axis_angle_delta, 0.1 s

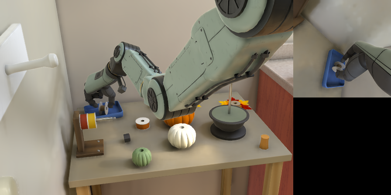R 842 -98 50, 31 -26 -92, 65 76 1, 20, tips 20 28 149, 20 84 151, 8 52 87, -13 48 79. Camera -188 354 613, 76 -48 -44, -55 -83 -5

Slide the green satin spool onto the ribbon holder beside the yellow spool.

position: -0.2 0.1 0.7; thumb: 0.0 0.0 0.0; index: 0.0 0.0 0.0; middle: 0.0 0.1 0.2; ring: 0.0 0.0 0.0
